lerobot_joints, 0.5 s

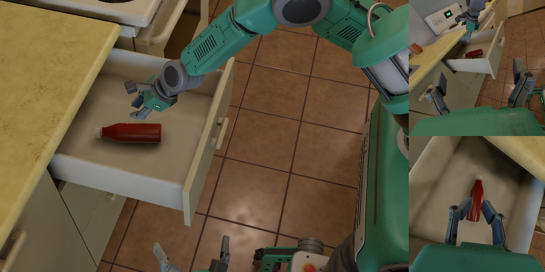R joints 133 -14 4 97 58 4 121, 656 -176 183, 61 -1 -79, 20 -97 17, 21. L joints 141 52 12 137 89 -30 -11, 415 178 271, 43 -88 -22, -90 -40 -16, 116. Torso joints 256. Camera 305 537 1162, 13 -56 -82, -97 -24 0
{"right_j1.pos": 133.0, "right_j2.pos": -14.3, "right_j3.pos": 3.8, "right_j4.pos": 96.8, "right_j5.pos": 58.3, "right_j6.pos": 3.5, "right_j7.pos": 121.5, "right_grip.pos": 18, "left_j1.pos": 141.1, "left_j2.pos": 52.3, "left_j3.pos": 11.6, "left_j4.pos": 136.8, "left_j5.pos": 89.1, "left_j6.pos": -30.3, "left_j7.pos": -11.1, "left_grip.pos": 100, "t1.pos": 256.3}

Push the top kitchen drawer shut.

{"right_j1.pos": 141.3, "right_j2.pos": -2.7, "right_j3.pos": 23.0, "right_j4.pos": 121.8, "right_j5.pos": 47.2, "right_j6.pos": 31.3, "right_j7.pos": 134.3, "right_grip.pos": 0, "left_j1.pos": 141.2, "left_j2.pos": 52.3, "left_j3.pos": 11.5, "left_j4.pos": 136.8, "left_j5.pos": 88.9, "left_j6.pos": -30.3, "left_j7.pos": -10.9, "left_grip.pos": 100, "t1.pos": 255.8}
